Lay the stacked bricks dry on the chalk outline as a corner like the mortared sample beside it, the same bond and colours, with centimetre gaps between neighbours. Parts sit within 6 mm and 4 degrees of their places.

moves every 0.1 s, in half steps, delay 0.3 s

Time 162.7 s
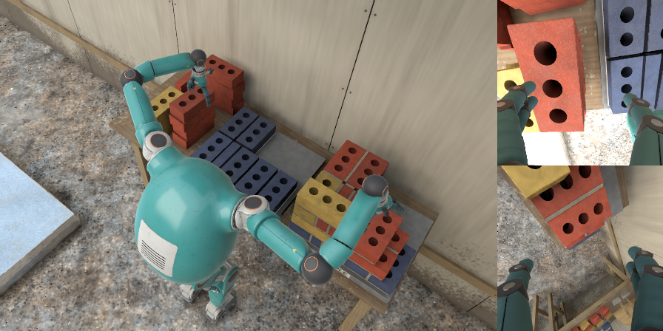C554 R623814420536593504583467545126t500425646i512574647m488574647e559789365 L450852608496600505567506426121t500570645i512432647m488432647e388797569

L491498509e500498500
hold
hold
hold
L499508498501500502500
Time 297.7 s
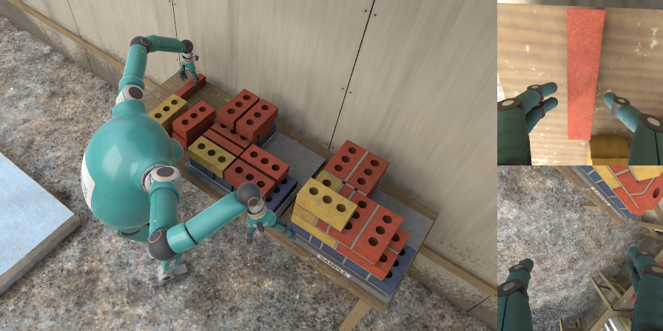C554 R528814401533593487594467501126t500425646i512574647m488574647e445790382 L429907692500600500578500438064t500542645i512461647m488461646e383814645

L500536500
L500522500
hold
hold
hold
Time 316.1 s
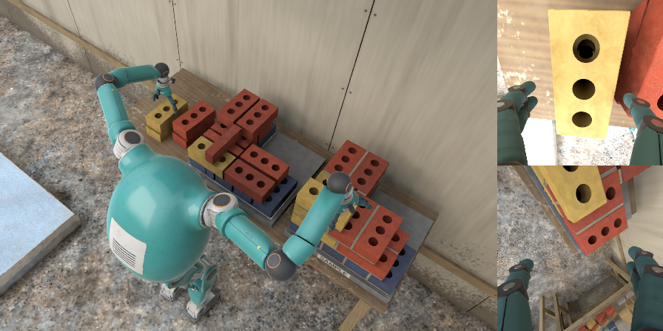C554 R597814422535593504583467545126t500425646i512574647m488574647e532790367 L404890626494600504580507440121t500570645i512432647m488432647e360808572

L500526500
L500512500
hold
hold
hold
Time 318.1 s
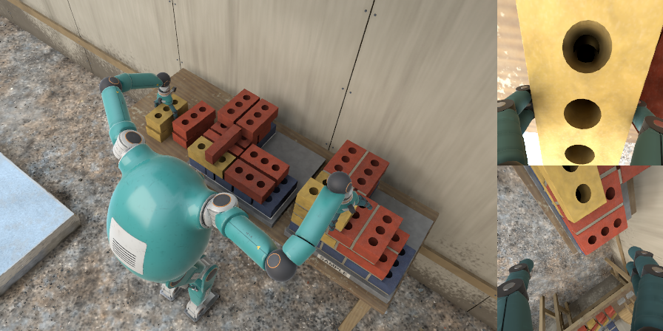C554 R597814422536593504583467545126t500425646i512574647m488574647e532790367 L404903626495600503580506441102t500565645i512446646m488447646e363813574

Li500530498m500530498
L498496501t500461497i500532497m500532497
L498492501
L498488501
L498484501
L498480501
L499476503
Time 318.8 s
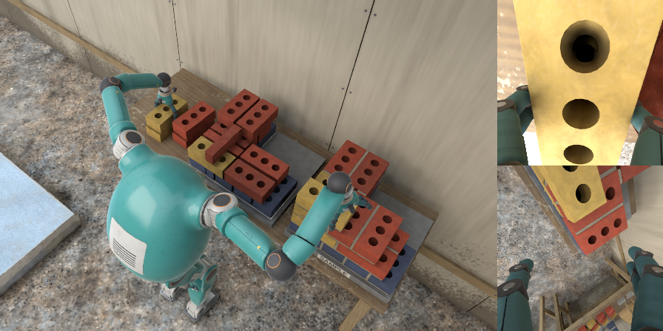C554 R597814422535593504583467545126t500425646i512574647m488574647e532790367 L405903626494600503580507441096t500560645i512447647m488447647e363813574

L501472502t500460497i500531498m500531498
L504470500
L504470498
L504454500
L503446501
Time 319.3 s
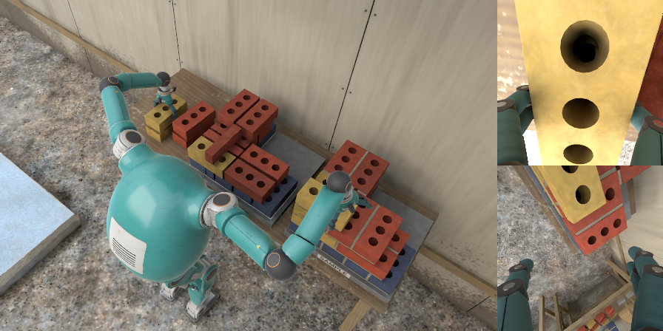C554 R596813423536593504583467545126t500425646i512574647m488574647e532790367 L404902627494600503580507441096t500560646i512447647m488447647e362813574

L502444499
L500448496
L503442496
L505436484
L508436462
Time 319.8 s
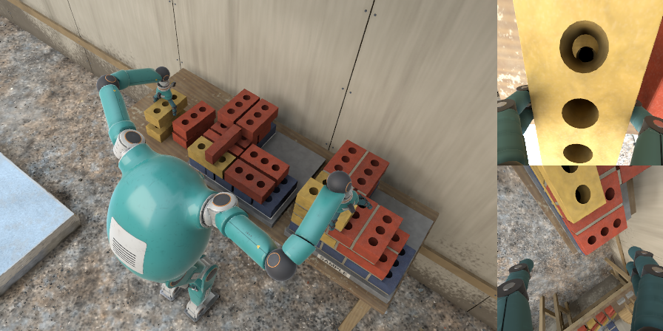C554 R596813423536593504583467545126t500425646i512574647m488574647e532790367 L404894627495600503580506441096t500560646i512446647m488446647e360810573

L516438435
L523440414
L533442402
L540442403
L549440407499502498500e498478492
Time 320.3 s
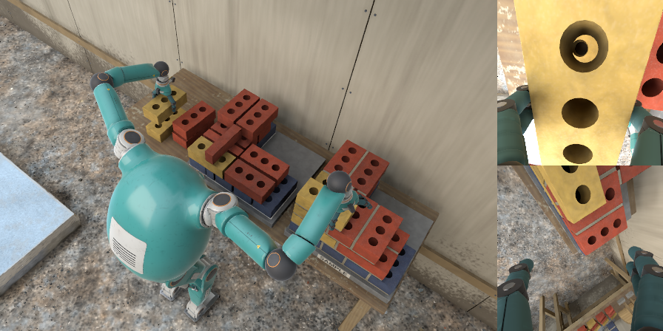C554 R596814423536593504583467545126t500425646i512574647m488574647e532790367 L406881619494600504580507441096t500559646i512446647m488446647e355804569

L556440413e512480501
L565440417e523486510
L572442422e540490520
L579442430e554490526
L587450437e572488531
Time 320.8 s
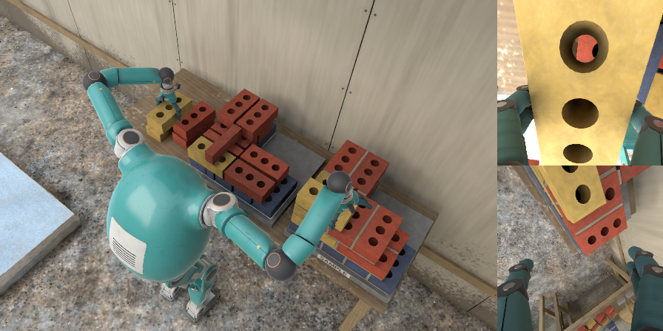C554 R596813423536593504583466545126t500425646i512574647m488574647e532789367 L417869595495600504580507440096t500559646i512446647m488446647e352798566

L593460445498502501500e587490534
L601468452e598496533
L602476461e600492525
L599484469e601496518
L581484479e582498510
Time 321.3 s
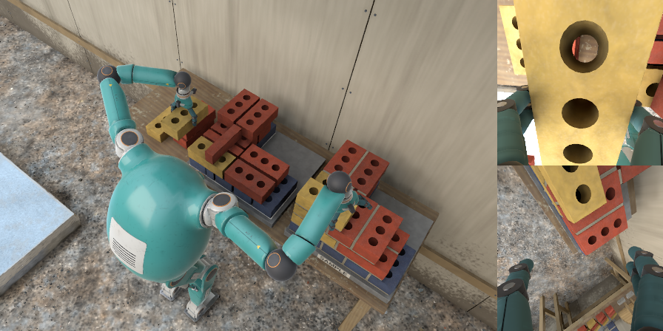C554 R597814423535593504583467545126t500425646i512574647m488574647e532789367 L439859577494600504579507440096t500559646i512446647m488446647e368796573

L550486488e549500504
L521486496e520494499
Le504494498
L499486498
hold
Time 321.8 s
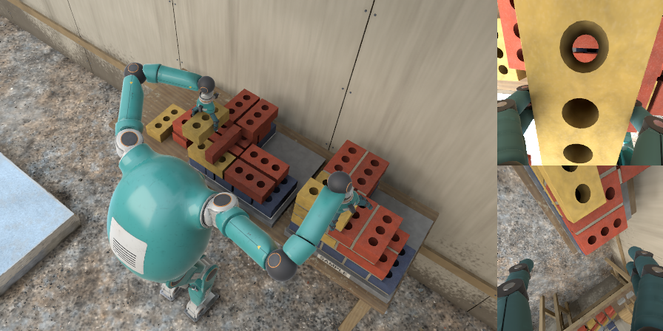C554 R597814423535593504583467545126t500425646i512574647m488574647e532790367 L462857570494600504579507439096t500560646i512446647m488446647e392797578

hold
hold
hold
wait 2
L498492496502500499500
L497502495
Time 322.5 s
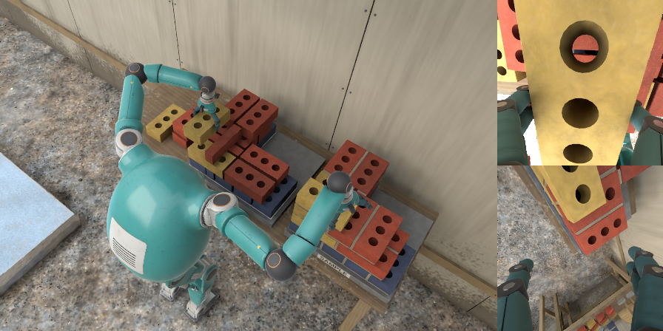C554 R597814423535593504583467545126t500425646i512574647m488574647e532789367 L463857570495600504579507439096t500560646i512446647m488446647e392797578

L497518495
L498530496e504512503
L499536498e508514503
L501536497502500499500e506518504
L501534497502500499500e508516503
L499532498e505514502
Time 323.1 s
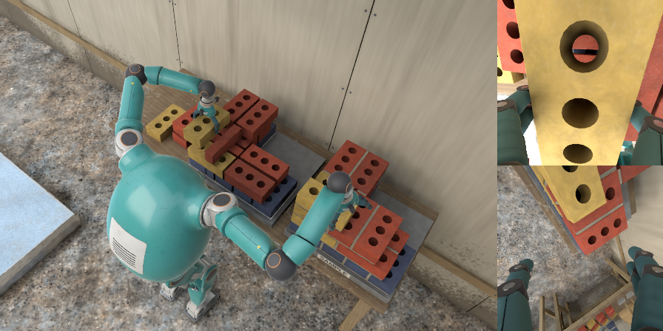C554 R597814423535593504583467545126t500425646i512574647m488574647e532790367 L462864569495600504579507439096t500560646i512446647m488446647e392799578

L499522498e501510502
L501508497e503506501
L501496497e500500500
L499488498e499492498
Le499492498
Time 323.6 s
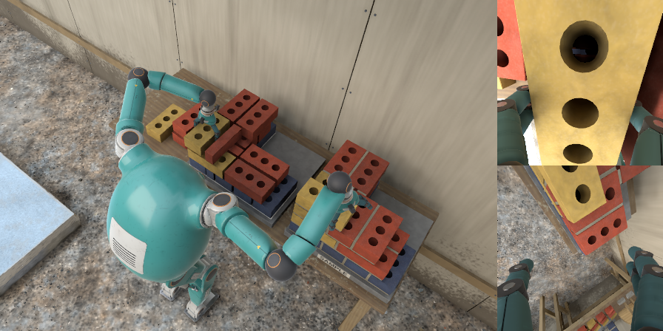C554 R597814423536593504583467545126t500425646i512574647m488574647e532789367 L462876569495600505579507440096t500560646i512446647m488446647e393805580

hold
L499500498t500470500i500524499m500524499
Lt500490501i500508500m500508500
Lt500501500i500499500m500499500
Lt500502500i500498500m500498500
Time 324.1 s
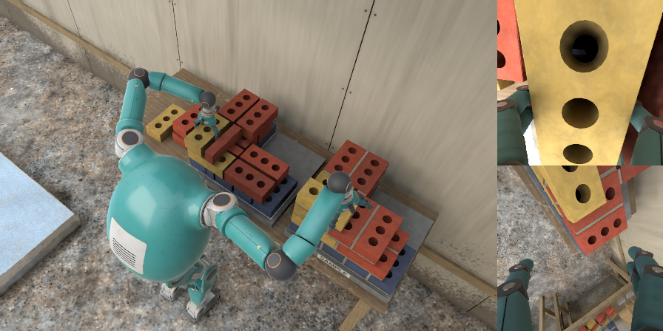C554 R597814423535593504583467545126t500425646i512574647m488574647e532789367 L462877569495600505579507439096t500560646i512446647m488446647e394805580

Lt500503500i500497500m500497500
Lt500504500i500497500m500497500
Lt500505500i500493500m500493500
Lt500502500i500494500m500494500
Li500496500m500496500
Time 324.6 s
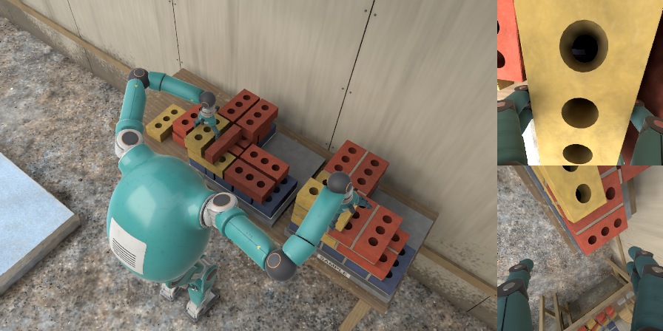C554 R597814422535593504583467545126t500425646i512574647m488574647e532789367 L462877569495600505579507439103t500563645i512443647m488443647e393805580

Lt500498500
L500498500
L500488500
L500476500499500498500
L498468501490500489500
L496466502482500478500
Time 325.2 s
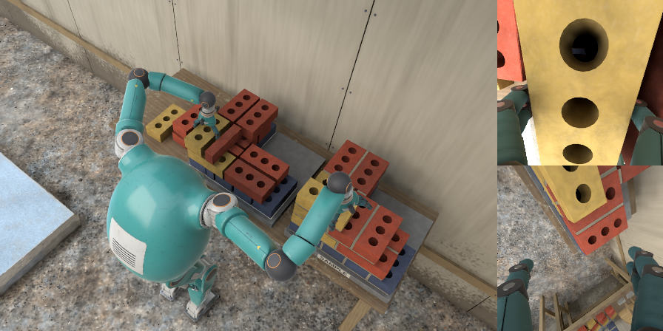C554 R597814422535593504583467545126t500425646i512574647m488574647e532789367 L462877569495600505579507439110t500565645i512437647m488437647e393805580

L500470500479500473500
L507476496480502474500
L515488490487502484500
L520496485
L518498486
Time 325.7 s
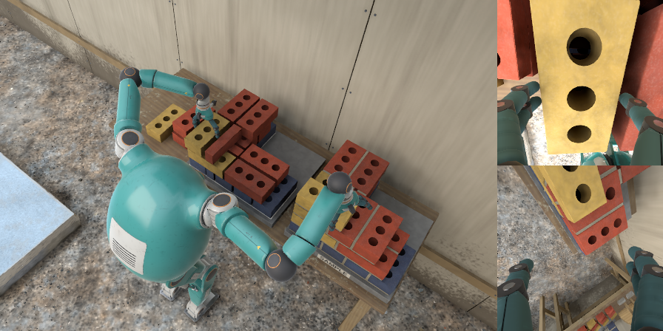C554 R597814422535593504583467545126t500425646i512574647m488574647e532789367 L462870569508599494579490439110t500564645i512437647m488437647e384804579

Li500507501m500506501
L510498493i500510502m500510502
Li500512503m500512503
L510498493i500514503m500513503
Li500516503m500515503
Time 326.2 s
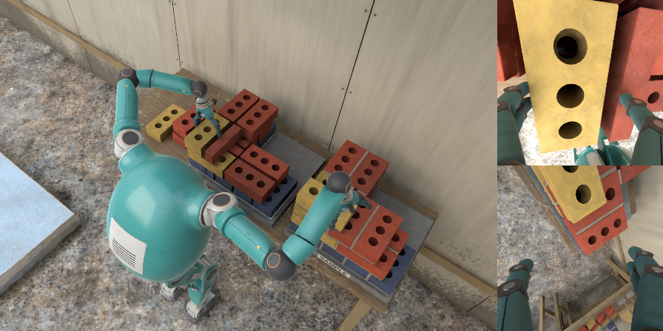C554 R596814423536593504583467545126t500425646i512574647m488574647e532789367 L465868567515598489578481440118t500564645i512429645m488429645e382804579

L510498493i500517504m500517504
L510498493i500518504m500517504
L512498492i500518504m500517504
Lm500517503
Li500517503
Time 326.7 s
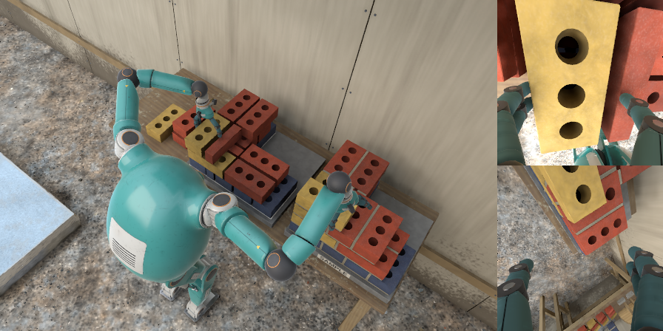C554 R596814423536593504583467545126t500425646i512574647m488574647e532789367 L465868567515598489578481440116t500564645i512431645m488431645e383804579

L512498492m500516503
Li500515502e504492500
L508498494
L498496501i500514502m500513502
L488496508i500512502
